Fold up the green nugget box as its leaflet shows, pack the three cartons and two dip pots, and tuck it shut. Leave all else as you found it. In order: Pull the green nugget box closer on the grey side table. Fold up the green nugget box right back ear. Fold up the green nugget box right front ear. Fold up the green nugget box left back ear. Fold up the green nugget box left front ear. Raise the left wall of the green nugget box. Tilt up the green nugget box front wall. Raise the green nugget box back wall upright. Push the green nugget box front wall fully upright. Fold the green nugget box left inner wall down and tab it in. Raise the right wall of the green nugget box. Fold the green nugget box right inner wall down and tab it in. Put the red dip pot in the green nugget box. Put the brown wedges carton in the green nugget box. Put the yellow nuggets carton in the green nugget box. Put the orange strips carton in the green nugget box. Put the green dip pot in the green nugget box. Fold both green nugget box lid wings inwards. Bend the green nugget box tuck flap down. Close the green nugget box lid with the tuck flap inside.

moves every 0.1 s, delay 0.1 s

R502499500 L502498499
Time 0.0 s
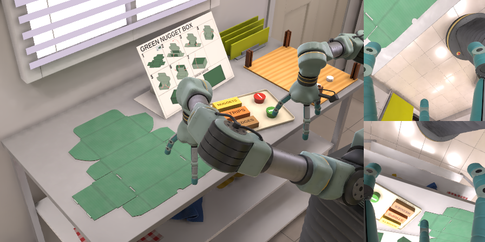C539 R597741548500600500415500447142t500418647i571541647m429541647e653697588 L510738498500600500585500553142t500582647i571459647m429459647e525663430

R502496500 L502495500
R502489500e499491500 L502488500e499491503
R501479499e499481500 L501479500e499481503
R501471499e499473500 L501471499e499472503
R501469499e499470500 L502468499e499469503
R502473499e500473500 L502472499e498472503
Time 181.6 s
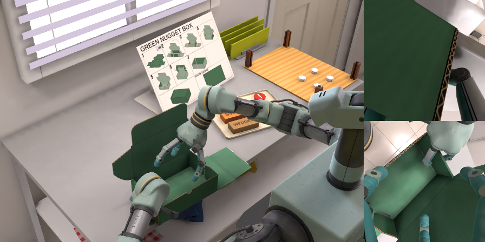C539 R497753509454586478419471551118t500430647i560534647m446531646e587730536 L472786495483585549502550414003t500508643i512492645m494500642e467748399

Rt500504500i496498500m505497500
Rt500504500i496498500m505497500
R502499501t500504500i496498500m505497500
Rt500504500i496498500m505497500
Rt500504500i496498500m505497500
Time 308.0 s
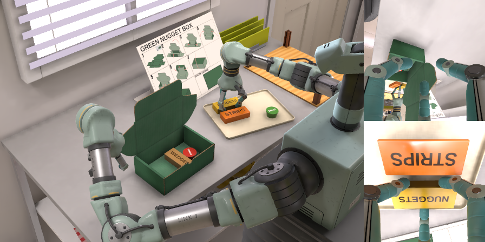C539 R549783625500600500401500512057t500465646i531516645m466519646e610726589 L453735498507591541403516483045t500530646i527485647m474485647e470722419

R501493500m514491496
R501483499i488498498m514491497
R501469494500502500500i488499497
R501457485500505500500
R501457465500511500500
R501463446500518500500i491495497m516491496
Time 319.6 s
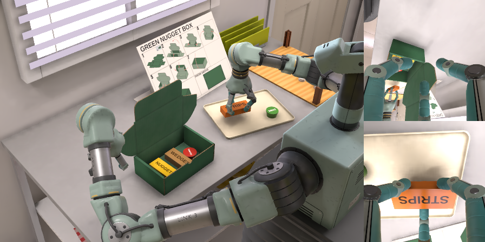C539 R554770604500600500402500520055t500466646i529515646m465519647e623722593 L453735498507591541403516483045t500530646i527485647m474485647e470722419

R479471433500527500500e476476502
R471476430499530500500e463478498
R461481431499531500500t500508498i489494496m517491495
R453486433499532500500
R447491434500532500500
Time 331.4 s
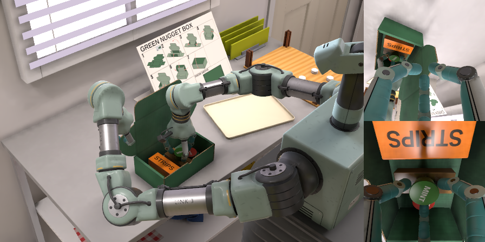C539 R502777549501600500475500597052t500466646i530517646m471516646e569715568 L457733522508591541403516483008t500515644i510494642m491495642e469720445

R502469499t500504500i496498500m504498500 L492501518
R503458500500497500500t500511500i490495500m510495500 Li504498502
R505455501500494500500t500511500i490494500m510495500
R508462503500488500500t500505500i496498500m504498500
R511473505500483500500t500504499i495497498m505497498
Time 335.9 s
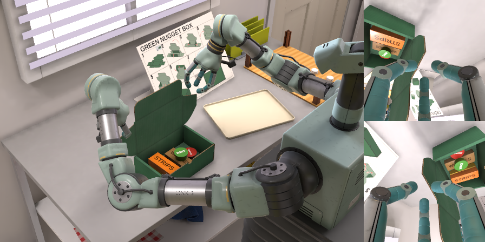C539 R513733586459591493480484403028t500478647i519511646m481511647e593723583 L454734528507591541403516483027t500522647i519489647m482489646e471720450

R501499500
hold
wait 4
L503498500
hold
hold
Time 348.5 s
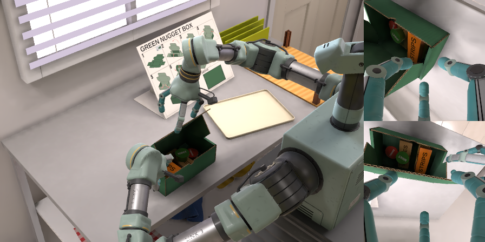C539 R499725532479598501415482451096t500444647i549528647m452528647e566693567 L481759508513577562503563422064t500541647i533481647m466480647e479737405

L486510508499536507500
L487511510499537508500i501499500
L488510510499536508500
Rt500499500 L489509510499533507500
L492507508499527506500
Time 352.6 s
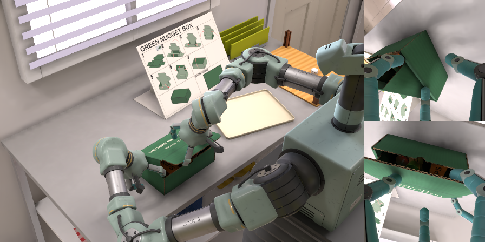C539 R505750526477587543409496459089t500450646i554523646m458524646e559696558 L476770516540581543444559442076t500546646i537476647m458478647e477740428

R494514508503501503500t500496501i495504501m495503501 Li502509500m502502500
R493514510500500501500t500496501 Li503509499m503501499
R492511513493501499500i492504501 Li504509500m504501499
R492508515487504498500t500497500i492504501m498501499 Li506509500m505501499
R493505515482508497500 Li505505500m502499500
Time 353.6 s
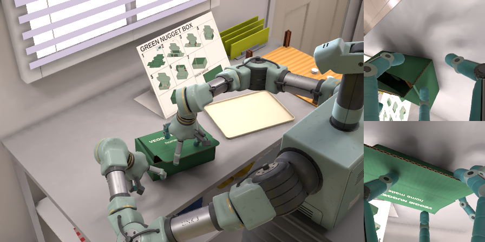C539 R500755533491598519404496472098t500445646i554528646m452528647e563706562 L476772515540582542443557441076t500546646i540478646m460477646e477741427

R498500507486504497500t500501501i493498501m502498500e503513502
R499500504491503499500t500502501i491498501m504498500
Rt500505500i487495500m508496500
Rt500506499i485494499m509495499
Ri488495499m506496499
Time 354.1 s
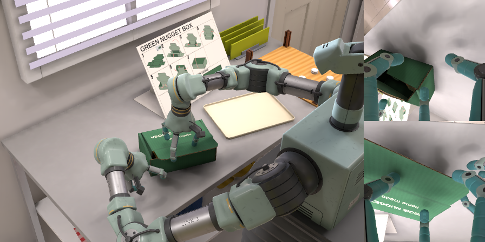C539 R499756534495600507403496476085t500450647i547526647m459524647e564709563 L476772515540582542443557441076t500546646i540477646m460477646e477741427

Rt500506499i491496499m504497499
Rt500505500m503498500
Rm501499500
Rt500501500i496498500m499501500
R503498499i498499500 B502500500
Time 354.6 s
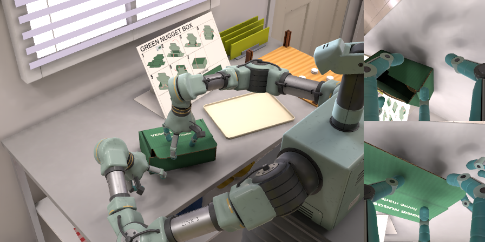C539 R499756534494600507403496476074t500456646i542524646m463521646e564709563 L476772515540582542443557441076t500546646i540477646m460477646e477741427

R505498497t500499500 B504500500
R507499495m498501500 B507500500
R510500493 B510500500
R512500491t500499501 B513500500
R513499489 B514500500
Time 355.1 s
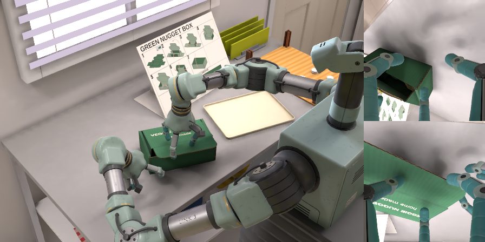C539 R499756535494600507403496476077t500455646i543524646m461522646e562708567 L472772519540582542443557441076t500546646i540477646m460477646e474741430

R515499487i498500500 B515500500
R516499486 B516500500
R516499486 B515500500
R515499487t500499500 B514500500
R514499488m499500501 B512500500
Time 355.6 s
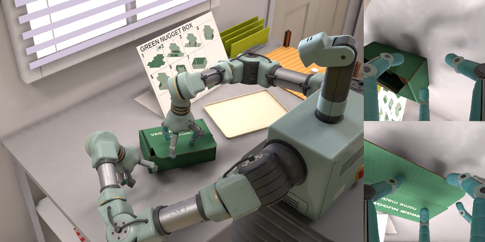C539 R499756535494600507403496476077t500455647i543524646m461522646e557707574 L468772524540582542443557441076t500546646i540477646m460477646e469741435

R512498489 B511500500
R510499491e500504499 B508500500
B505500500
R505499496
hold
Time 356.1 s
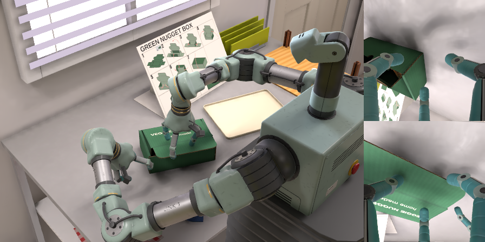C539 R499756535494600507403496476078t500454647i542524646m460523647e555706576 L465772526540582541443557441076t500546646i540477646m460477646e466741438

Rt500491500i506503500m492505500
Rt500494500i502501500m496503500
Rt500491500i506503501m493504500
Rt500492500m496503500
Rt500492500i504502500
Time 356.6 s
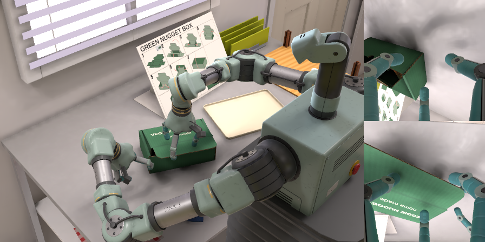C539 R499756534494600507403496476094t500444647i547527647m453527647e555707576 L465772526540582542443557441076t500546646i540477646m460477646e466741438

hold
Rt500497500
hold
hold
R502498500501501500500t500500499 L500496504500503500500
R502496500501502500500t500501500 L498492509500507500500
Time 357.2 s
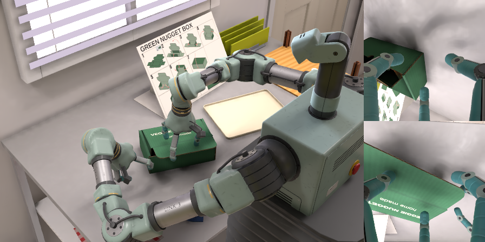C539 R499756534494600507403496476099t500441647i549528647m452528647e555707576 L465772526540582541443557441076t500546646i540477646m460477646e466741438

R501494500502505500500t500502500 L494487517500514500500
R501492500503506500500t500503500 L492482525500519500500
R501490500504508500500 L494483532500523500500
R501489500504508500500 L498485537500524501500
R502489499504509500500 L503491539500524501500
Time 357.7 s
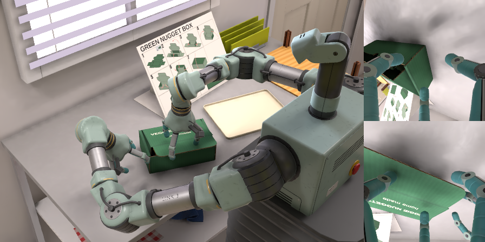C539 R499753534495599511401497484097t500443646i549528647m452528647e553701575 L463767535549582531431558457076t500546646i540477646m460477646e464734455

R502489499504509500500 L506495539500522501500
R502490499504508500500 L507498531500517501500
R501490499504507500500 L506498522500512501500
R501492499503506500500 L504499511
R501494499
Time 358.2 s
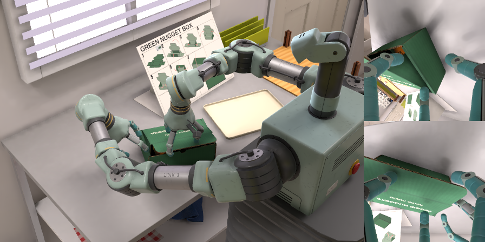C539 R499750534497599517400498493097t500444646i549528647m452528647e551694573 L464767546554582519423558473076t500546646i540477646m460477646e467727475

hold
L502499500500500500500
hold
hold
hold
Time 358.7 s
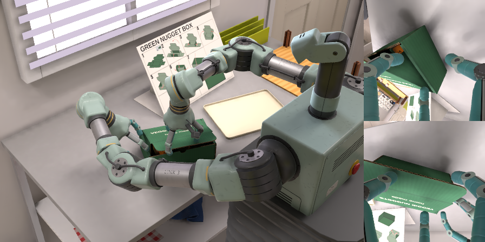C539 R499749534497598518400498496097t500444646i549528647m452528647e551693573 L464767547554582518422557474076t500546646i540477646m460477646e468727475

hold
L503499499
L505501499
L506503499
L507505498
L505505498
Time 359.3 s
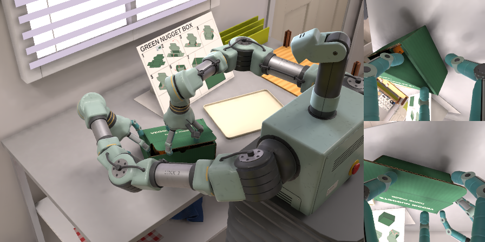C539 R499749534497598518400498496097t500444646i549528647m452528647e551693573 L466768547554582518422557474076t500546646i540478646m460477646e468728475

L504505499
L504506500
L503507500
Rt500500501 L503508500i501498501
L503508500
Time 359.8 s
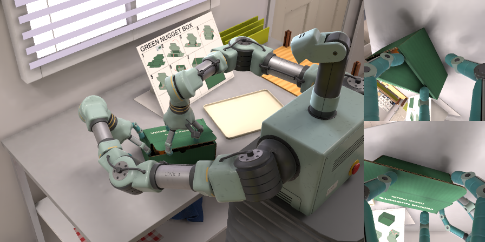C539 R499749534497598518400498496096t500444647i549528647m452528647e551693573 L466770547555582519423558474077t500546646i540476646m460476646e468730475

hold
L504507500
Lm500503500
Lm500503501
Rt500500499 Li501502502m500504501
Li501503502
Lm500505501
hold
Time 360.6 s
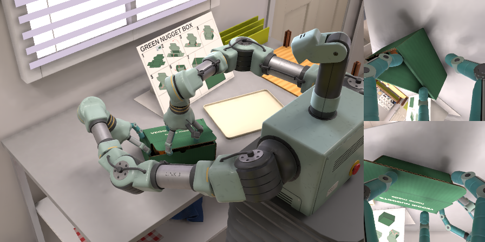C539 R499749534497598518400498496096t500444646i549528647m452528647e551694573 L465770547556581519423559474077t500546646i540476646m461476647e468730475

Li500504501m499505500
Lm499505500
Lm499505500
R501500501500501499500 Li500504502m499505500
R501502501501502499500
R501505502502504498500 Lm499506500
R501507502503505497500t500500501 Li500505501
R501509503504505497500 Lm499503500
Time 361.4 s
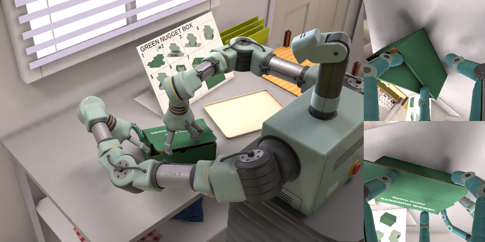C539 R499751535501598520400501500096t500444647i549528647m452528647e550693571 L465770547556581518423559474076t500546646i540476647m460478647e469729476

R501509503505505497500
R500508504507505498500
R500505506508505500500 Lm500502500
R500501507510503502500i498501500e495497492 Li501505501
R499498509510502504500e496497494
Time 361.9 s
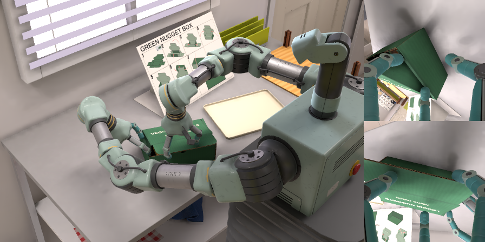C539 R499753536504596528400503505099t500443647i553527646m452528647e548692568 L466770547556581518423559474076t500546646i540476647m460478646e469729476

R499496510510501504500i494502501
R498494511509502504500 Lm500501500
R499495510508501504500i491502501 Li501506501m501501501
R499496509506501503500i489501501
Ri488501501 Lm501500501
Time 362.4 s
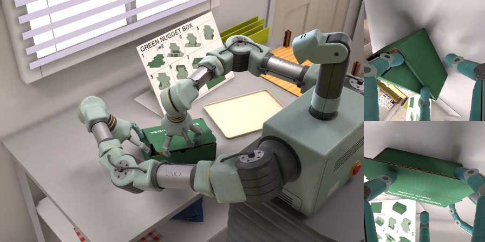C539 R498751538500592539400498505100t500443647i555527646m452528647e547689566 L466770547556581519423559474076t500546646i540476647m460478647e469729476

Ri487501501
Rt500501499i486502500
R500500505i485502500
Ri484502500 Lm501499500
Ri484503501 Li501507501
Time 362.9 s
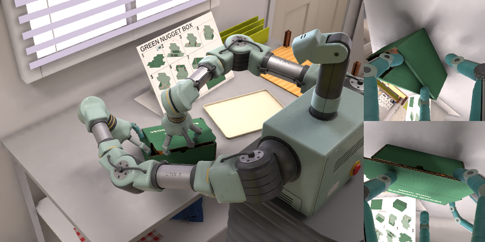C539 R498751539500592539400498505099t500443646i553527646m452528647e547688566 L466770547556581519423559474076t500546646i540476647m460478647e469730476

Ri483503501
R501500503499500502500i483503501
R501500501497497502500i482503501 Lm501499500
R501499498493492503500t500502501
R502499494490487503500i482501500
R502498492487484504500 Li501508501m501498500
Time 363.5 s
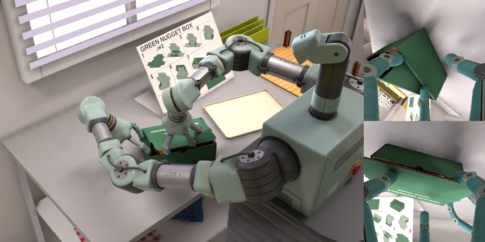C539 R498751538498593536400499498097t500443646i548531647m452528647e548690568 L466770547556581519424559474076t500546646i540476647m460478647e469729476

R503498492486484505500t500502501e516531522 Le502505499
R504496494484489509500i489500499e521534527
R504495498484495512500i492500499e523535527
R504496503485503512500i494500499 Li500509500
R503498506488510509500i499499499
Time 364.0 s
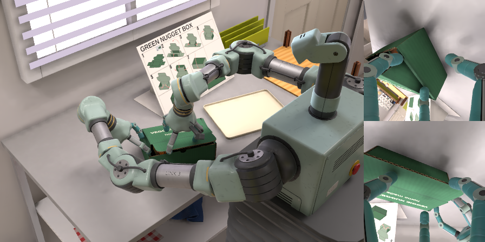C539 R499750535485598515402487484090t500445647i535532647m452528647e555701577 L465770547556581518424559473077t500546646i541476647m460477646e468729476

R503501508492516503500i510497500 Lm500498501
R502504509496520498500i513497500
R502507510499522494500
R501508510500522493500t500499500i506500500 Li499509501
R502511509499519494500i503500500
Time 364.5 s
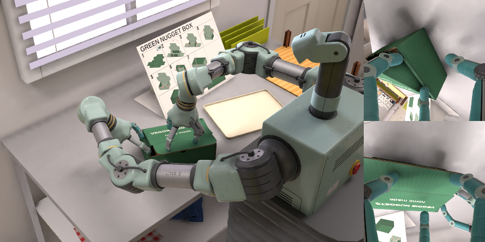C539 R499752538488599512401487507094t500446647i547528646m452528647e557700579 L466770547556581519424559473077t500546646i541476646m461477647e468729475

R502515507498514495500 Li499510501
R502519504498509496500t500498500e499517497
R502522501497504497500e499522497
R502522499497501498500e501525498 Li499510500
R502520499
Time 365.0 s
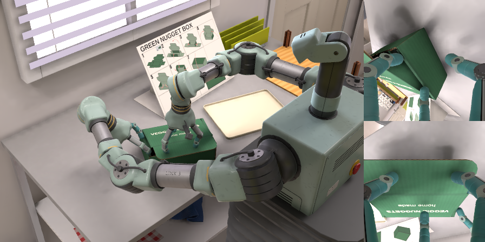C539 R500759540497599510403494523096t500444647i548528646m452528647e556703578 L466770547556581519424559473077t500546646i540476647m460477647e468729475

R502514499t500498499 Li499511500m500497501
R502509500
R502505500500500499500
Rt500501501 Lm500497500
Rt500501501i502499501
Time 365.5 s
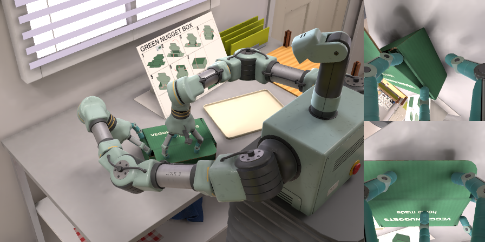C539 R500762540497600508403495524097t500442646i548529646m452528647e557707578 L466770547556581519424559473077t500546646i541476647m460478647e468729475

hold
Rt500501500i502499501 Li498511499m500497500
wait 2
R501502499502499500500i503499501 Li497512500
R502504499504499501500i503498501 Lm500496501
R502508498508499502500
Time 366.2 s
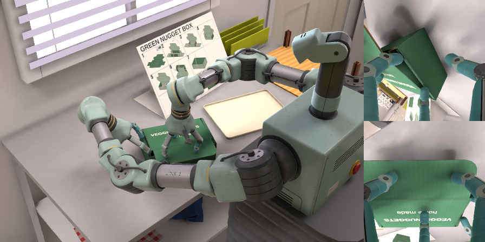C539 R500763540496599510403494524096t500444647i548528647m452528647e557707578 L466770547556581519424559473077t500546646i541476646m460477646e468729475

R503511497511499503500
R503513496514499503500
R503513496516499504500i504498500 Lm499496501
R502512498519499504500 Li496512500
R502511499520500505500
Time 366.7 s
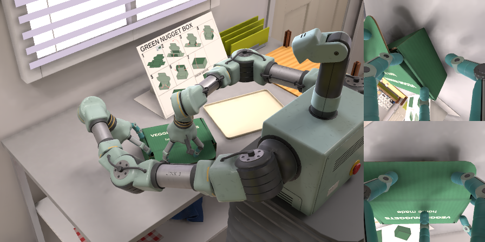C539 R500767539491596526403485521096t500444647i549528647m452528647e553706574 L466770547556581519424559473077t500546646i541476646m460477646e468729475

R501510501521500505500i503498500 Li496513500
R501509503521500505500e485496480 Li496513500
R500506505519499505500
R500503506516500504500i502499500
R499502507512500502500i501499500
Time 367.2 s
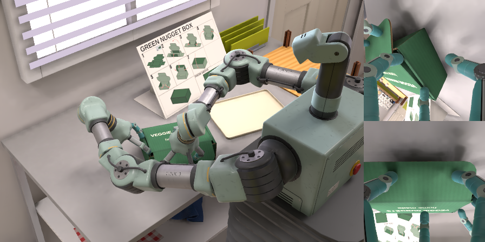C539 R500769540484585551405473516098t500443647i551527646m452528647e548703567 L466770547556581519424559473077t500546646i540477647m459477647e469729475

hold
Ri499500500 Li496513499
Lm501497500
Ri497501501
Ri496502501
hold
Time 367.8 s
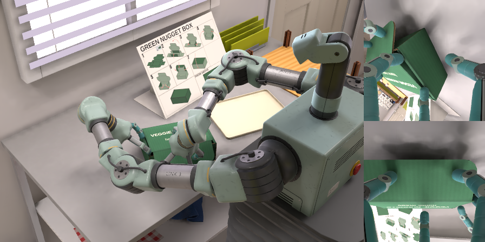C539 R500769540484583554405472515098t500443647i552527646m452528647e547702566 L466770547556581519424559473077t500546646i540477646m460477646e469729476

Ri495502501
Ri494502501 Lm501497501
R500500506t500502500
R500500507i493503501
R499500510
R498499512502501501500i493502501
R497497513i492502501 Lm500502500
